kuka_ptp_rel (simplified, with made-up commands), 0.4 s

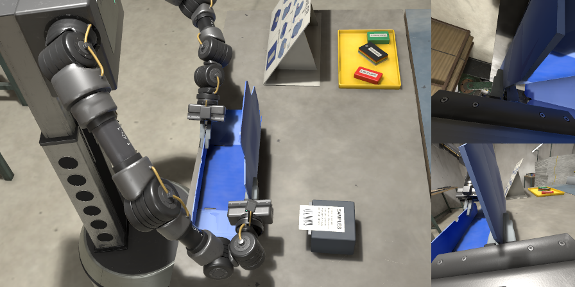R joints 33 47 -89 44 74 82 -80, 456 -358 115, 17 99 0, 98 -17 12, 2. L joints 49 10 -91 93 -38 -12 52, 328 -146 54, -18 -74 -65, 98 -17 -8, 3. Torso joints 834. Base. Camera 424 -1223 1259, -4 67 -75, 99 -6 -11

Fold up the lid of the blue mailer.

R: PTP_REL {A1 0.13, A2 0.03, A3 -0.41, A4 0.07, A5 0.40, A6 -0.28, A7 0.23}
R: GRIP(0.0)
L: PTP_REL {A1 0.04, A2 0.07, A3 0.08, A4 0.06, A5 -0.21, A6 0.04, A7 0.16}
L: GRIP(51.2)
